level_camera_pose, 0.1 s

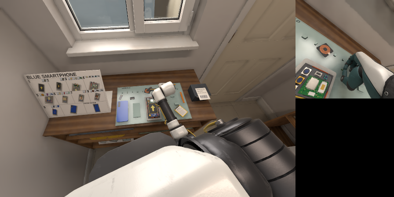R 100 685 473, 0 100 -1, -2 1 100, 0, tips 18 39 106, 19 53 108, 6 44 66, -10 41 59, -21 41 53. Base. Camera 708, 0 85 53, 100 -1 0
R525671368500600499498501600000t500500500i500500500m500500500r500500500l500500500 B500500500

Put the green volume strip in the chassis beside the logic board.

R524668367500600499489501599000t500502499i501496498
